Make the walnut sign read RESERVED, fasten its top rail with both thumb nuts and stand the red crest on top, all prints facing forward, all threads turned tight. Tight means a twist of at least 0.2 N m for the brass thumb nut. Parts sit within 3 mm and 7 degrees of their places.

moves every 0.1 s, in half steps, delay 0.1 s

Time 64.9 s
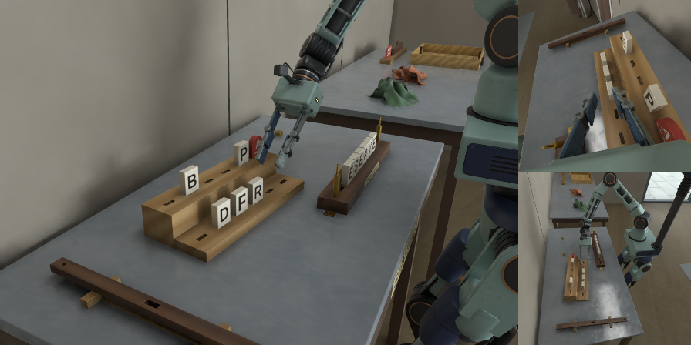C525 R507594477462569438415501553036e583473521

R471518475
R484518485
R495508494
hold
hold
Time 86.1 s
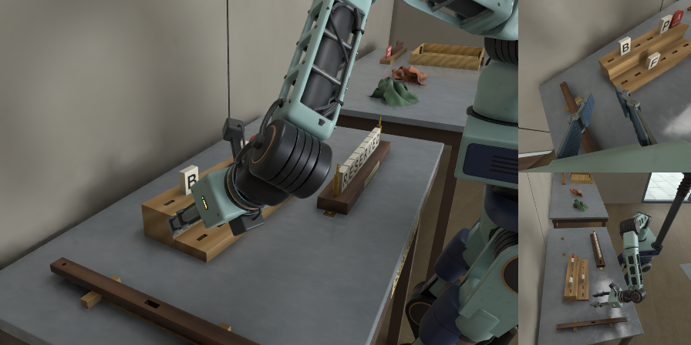C525 R477591400450564559576499565050e543496424

R452526430497460500500
R460540445499474501500
R472552464499484501500
R485552481499492501500
R493546493e493536495
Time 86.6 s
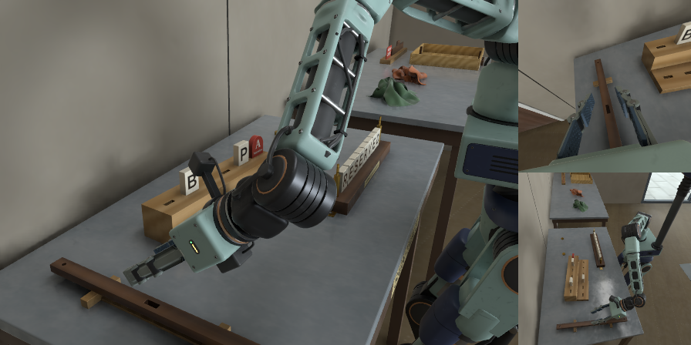C525 R465600383433564539550499587050e542502420

R497532500
R498516504
hold
R500500500
hold
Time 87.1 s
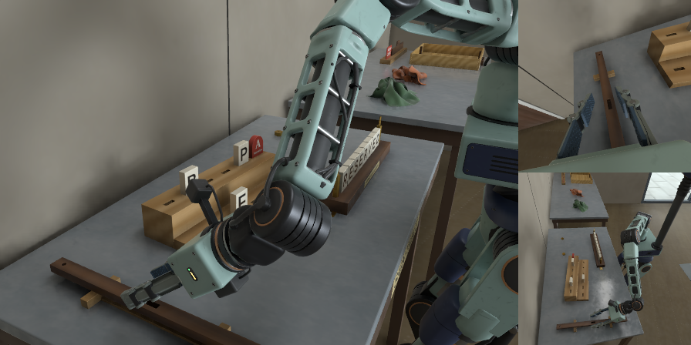C525 R464607382433564538549500587050e541508418

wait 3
R501514501499500499492
R501530501
R500538503
R501534501
R503530503
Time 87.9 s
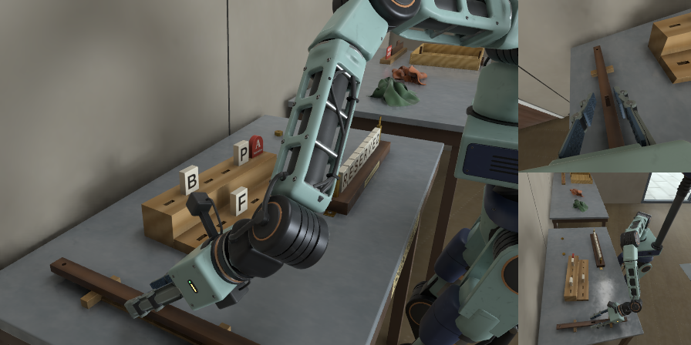C525 R464613382433564537549500587042e541511418

R501522501
R503512500499500499500
hold
hold
R500500500500500500460
